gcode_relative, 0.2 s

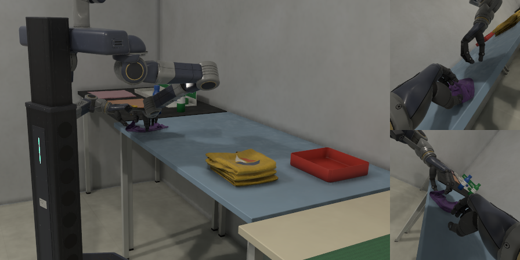R 419 52 48, 28 32 -91, 61 67 42, 20, tips 15 29 124, 21 64 125, 4 65 125, -13 65 122, -28 67 109. L 449 188 37, 32 -55 -77, -39 67 -63, 32, tips 15 -23 124, 21 -70 125, 4 -70 125, -12 -71 121, -28 -73 109. Base. Camera -1016 -1417 564, 75 61 -25, 64 -77 2

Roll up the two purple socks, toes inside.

T1 G91 G1 X0.0 Y0.0 Z0.0 A0.0 B0.0 C0.0 S20.4
T2 G91 G1 X-1.7 Y1.7 Z1.5 A-6.1 B-3.5 C0.2 S32.1
